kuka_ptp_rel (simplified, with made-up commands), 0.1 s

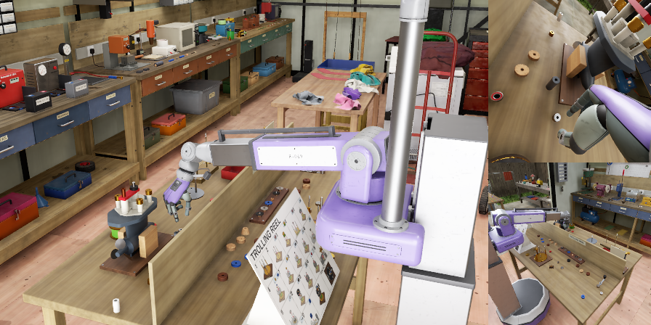R joints 9 79 137 23 -70 -78, 676 -43 65, -7 -22 -97, 48 85 -23, 12, tips 15 26 122, 15 69 123, 6 37 87, -8 32 78, -18 32 70. Torso joints 701. Base. Camera -128 1430 907, 34 -87 -36, -93 -36 0

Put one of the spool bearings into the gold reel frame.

PTP_REL {A1 0.21, A2 0.12, A3 -0.3, A4 1.26, A5 -2.19, A6 -3.81}
GRIP(12.0)
